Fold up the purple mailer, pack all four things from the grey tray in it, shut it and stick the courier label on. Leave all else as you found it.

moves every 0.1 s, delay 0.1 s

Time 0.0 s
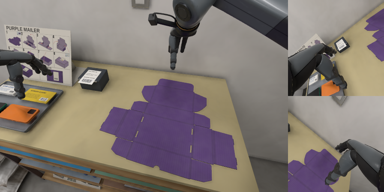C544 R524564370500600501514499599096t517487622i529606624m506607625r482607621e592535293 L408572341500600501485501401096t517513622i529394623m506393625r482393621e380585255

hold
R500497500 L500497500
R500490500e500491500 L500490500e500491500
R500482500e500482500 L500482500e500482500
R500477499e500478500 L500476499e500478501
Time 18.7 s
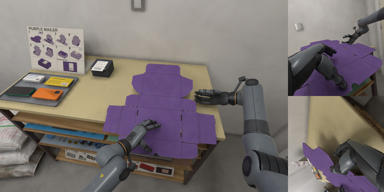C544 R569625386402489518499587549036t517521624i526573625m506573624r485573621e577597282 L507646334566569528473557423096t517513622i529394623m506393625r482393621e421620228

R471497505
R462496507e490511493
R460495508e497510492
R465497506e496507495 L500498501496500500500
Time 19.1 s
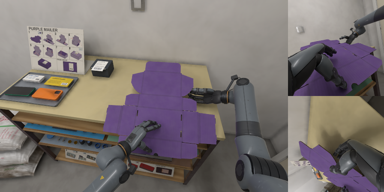C544 R556623388402490517500587549036t517521624i526573625m506573624r485573621e573602280 L507646333567568530473560425096t517512622i529394623m506393625r482393621e420619228

R473498504e496504497 L500496502491500501500
R485499502502500500500e500502497 L500495503488500502500
R496501499504499500500e504502496 L500494503486500502500t500501500
R501501496505498501500 L501493503486500502500
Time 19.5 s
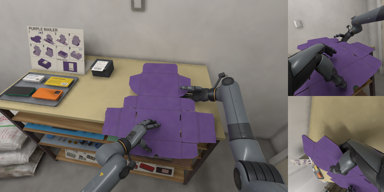C544 R546622389402489517500587550036t517521624i526573625m506573624r485573621e572603278 L507645334566572522473550418096t516512622i529394623m506393625r482393621e423620228

R501501496505498501500 L501493503486500502500
R500501497505499501500 L501495504486500502500
R500502497505499501500 L500496504486500502500
R500502497505498501500 L500497504486501502500
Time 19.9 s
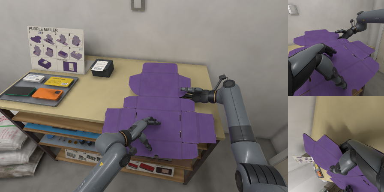C544 R546623388402487514497582557037t517521624i526574625m506573624r485573621e573604277 L507641335564577505472529409096t516513622i529394623m506393625r482393621e426622235

R500503497504498501500 L500499504487501502500e506503516
R500502498503499501500i500497499 L500503504489500502500e506502512
R500501498503499500500 L500507503492500502500
R499499497505499499500i500496499 L500511502493500501500
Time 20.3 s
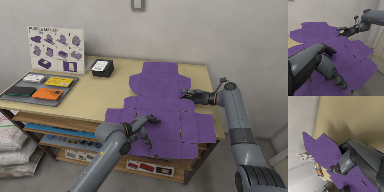C544 R546624386402485511495578562037t517521624i526575625m506573624r485573621e573605277 L507639336563578494471516406096t516513622i529394623m506393625r482394621e428623239

R499497495507499498500 L500514502493500501500
R499495492510498497500i500495500 Lr500499500
R498494490513497496500
R497493487515497496500m500499500e504511483
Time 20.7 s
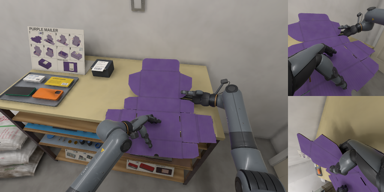C544 R546622383401487507496569572037t517521624i526574625m506574624r485574621e572609273 L508640337562578491471513405096t516513622i529394623m506393625r482393621e428623241

R497492485516497495500e508511480
R497492484517497494500e506511481 Lr500499501
R496493484516497494500m500498501
R496495484516497494500r500498499
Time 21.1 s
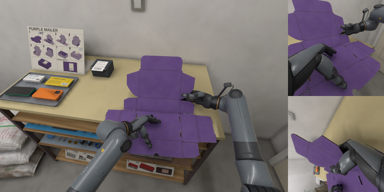C544 R545619377400493501497552585036t517521624i526572625m506574624r485575621e574612266 L507640337562578491471512405096t516513622i529394623m506393625r482393621e428623241

R496496483516497494500m500498500r500497499
R497498482516498494500i500499500
R497499481516499494500t500499500i500501500m500500499r500498499
R497500481516499494500t500495499i501507500m500504499r500502500
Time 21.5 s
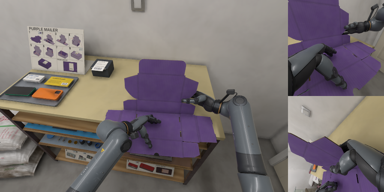C544 R543617369400504497498529596035t517521624i526571625m506573625r485575621e574616258 L507640337562578491471512405096t516513622i529394623m506393625r482393622e428623241

R497502481516499494500m500505499r500502500e501507478
R497505480516499495500t500496500m500505500r500501500e506505476
R497506478516499495500e502506476
R497507478516499494500i500501500m500501500e495507477 Lr500500499
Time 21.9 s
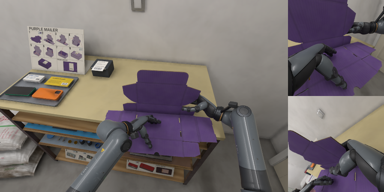C544 R542618360401513499499504600045t516516623i526577625m506578624r484580621e574620248 L508640336562578491471512405096t516513622i529394623m506393625r482393622e428623241

R497509479516500494500m500499500e493506478
R497511481516500495500r500496499e497504478
R497513483516500496500r500495499e501502480 Lr500501500
R498514484516500496500e499502483
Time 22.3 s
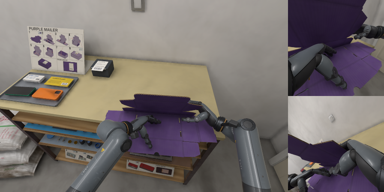C544 R541622350402522503498479598047t516515624i526578625m506579624r484581621e572622237 L508641336562578490471511405096t516513622i529394623m506393625r482392620e428623241

R498514486514501496500r500495500e499501485 Lr500502501
R498511489511501497500r500494500e501500488 L499508500496500500500
R499508492508500497500e502500491
R499506496e502500495
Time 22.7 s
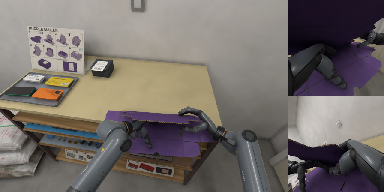C544 R540627343404526510498456590046t516515624i526578625m506578625r484581621e572623230 L508641336562578490471511405096t516513622i529394623m506393625r482392620e428623241

Rr501492499 Lr500503502
R500502500
Rm500499500r501491499
Rr501490499 Lr500504502
R500498505494500502500r501489498 L500508501
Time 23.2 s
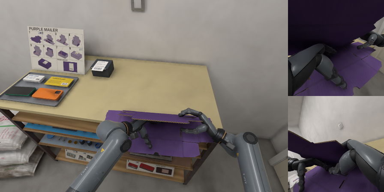C544 R540628343404527511497454589047t516515624i526578625m506579625r484582621e572623230 L508641336562578490471512405096t516513622i529394623m506394625r482392621e428623241

R501494511488499503500 Lm500498500
R502489516484499504500r501490498
R503487519482499505500t501501500r500496500 L500508501r500504501
R504487522481499505500t501505499i500498500m500499500r500502501 Lm500501500
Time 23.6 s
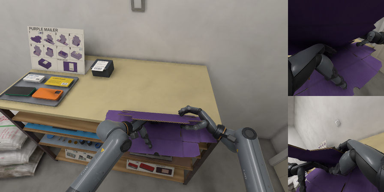C544 R540625346403524506498467594046t516515624i526578625m506578625r485573620e576622233 L508640336562578490471512405096t516513622i529394623m506392625r482392621e428623241

R504488524481500504500t501509499i500495500m500497500 Lm500501500r500504501
R503491525481500503500t500500499i500499500m500499500r500504501
R503494527481501503500t500497500r500503500
R503495527481501503500m500501500
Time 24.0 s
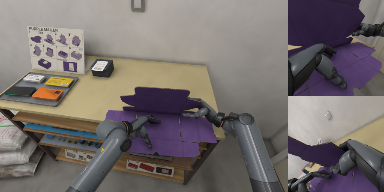C544 R542619357402518498498498600039t517520623i526575625m506576625r485577621e583617246 L507640337562578490471511405096t516513622i529394623m506393625r482393621e428623241

R504496527481500502500t500499501m500499500
R504501529480500503500m500499500r500499500 Lr500504501
R504506531481501503500i500499500r500498500
R504509531481501503500
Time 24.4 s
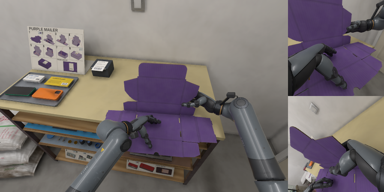C544 R543618369401512494497528596043t517517624i526576625m506576625r485578621e586610260 L507640337562578490471511405096t516513622i529394623m506393625r482393621e428623241

R507510530482502504500
R519508525486501503500
R534504518491501501500
R547500512496501500500 Lr500505501
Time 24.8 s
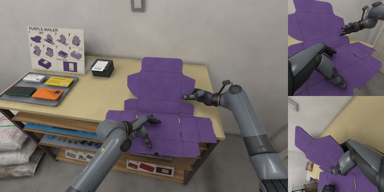C544 R547621379400506492496548588042t517518624i526576625m506576625r485577621e586604271 L508640337562578490471511405096t516513622i529394623m506393625r482393621e428623241

R551499505t500503500i500498500m500497500r500497500
R545497498503497497500t500505500i500495500m500495500r500495500
R533497492507494495500t500505500m500495500
R517497487510492493500t500503499i500499500m500499500r500496500
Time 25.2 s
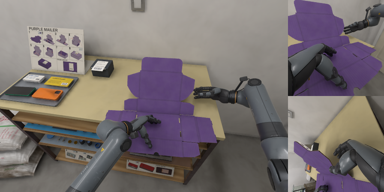C544 R569620381401508490495548587035t517521624i526573625m506572625r485573621e591592279 L507640337562578490471511405096t516513622i529394623m506393625r482393620e428623241

R503497482512491491500t501513497i500494499m500496499
R497497479513490490500t500503500i500498500m500499500
R497497479513489490500t500510498i500494499m500496499
R497497480513489490500t499495501i500502500m500501500
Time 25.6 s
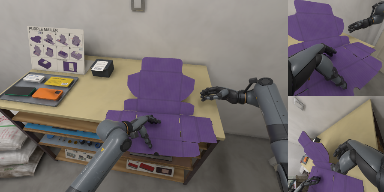C544 R572619373404522481489535593023t518529622i525568624m506569624r485570621e594595274 L508640337562578490471511405096t516513622i529394623m506393625r482393620e428623241

R496497480512489491500t499495501 Lr501505502
R497497480512489491500i500503501
R497497479513489491500
R496497480513490491500
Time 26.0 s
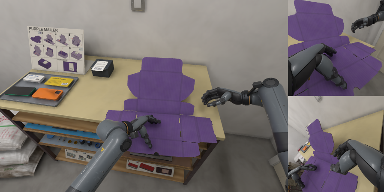C544 R571618364413541472478518596029t517525624i526570624m506570624r485570621e597598267 L508640337562578490471511405096t516513622i529394623m506393625r482393621e428623241

R496497481512490491500
R494498483512489491500e507501488 Lr501505502
R491500487511488491500
R487501493510487491500
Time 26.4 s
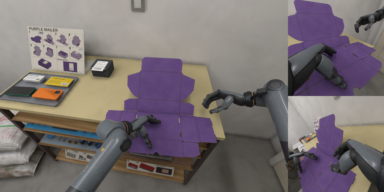C544 R569617354425558469464503593030t516524624i526570625m506570624r485570621e600600260 L507640337562578490471511405096t516513622i529394623m506393625r482393621e428623241

R483503498510486491500
R481504501509486491500 Lr501506502
R480504503509486491500
R480504503509486491500
